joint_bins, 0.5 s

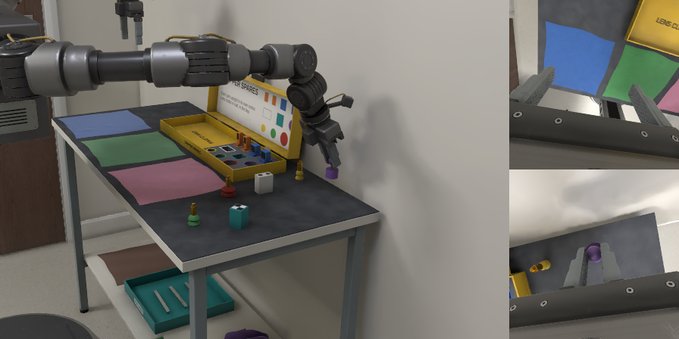R joints 97 40 -107 51 -59 5 108, 734 -486 898, 43 -2 -90, -6 -100 -1, 20. L joints 139 30 -134 91 -74 40 140, 541 329 1093, 0 0 -100, 0 -100 0, 110. Torso joints 662. Base. Camera -215 -1605 1436, 50 78 -36, 85 -53 2

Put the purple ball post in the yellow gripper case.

131 136 146 206 109 87 185 37 128 128 128 128 128 128 128 255 128 128 128 128
